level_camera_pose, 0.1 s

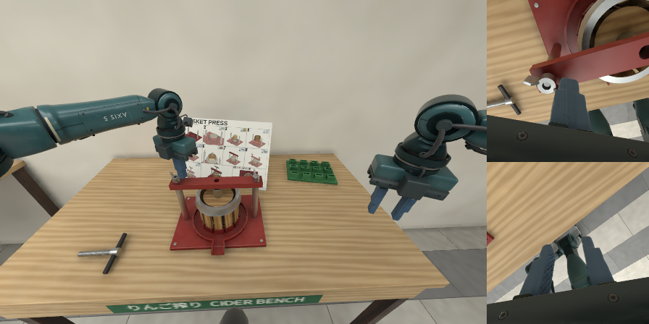R 309 304 261, 1 100 0, 91 -1 -41, 34. L -184 326 420, 0 100 -1, 89 -1 -45, 0. Base. Head -2 34. Camera 553, 0 56 83, 100 0 0
R577576315501600500591499459034 L454582355500600499589499455000 B500500500 E500500

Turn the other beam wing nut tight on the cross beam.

L450582350500600499593499463000
